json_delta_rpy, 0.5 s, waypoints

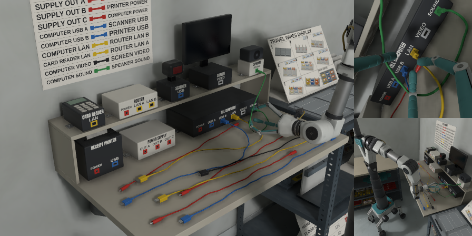R 410 -663 901, 87 -47 -18, -16 9 -98, 34, tips 0 -40 199, 13 7 200, -13 7 200. Base. Camera 107 860 1621, 35 -84 -42, -93 -38 -1

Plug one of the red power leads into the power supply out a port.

{"arm": {"position": {"x": -57.2, "y": 2.6, "z": 5.7}, "rotation": {"roll": 8.6, "pitch": 15.4, "yaw": -19.2}, "grip": 0.20, "thumb": {"thumb_x": 0.0, "thumb_y": -0.5, "thumb_z": -0.4}, "index": {"index_x": -0.1, "index_y": 0.0, "index_z": 0.0}, "middle": {"middle_x": -0.3, "middle_y": 0.5, "middle_z": 0.1}}, "base": {"forward": -0.1, "left": 0.0, "turn_left": 0.0}}
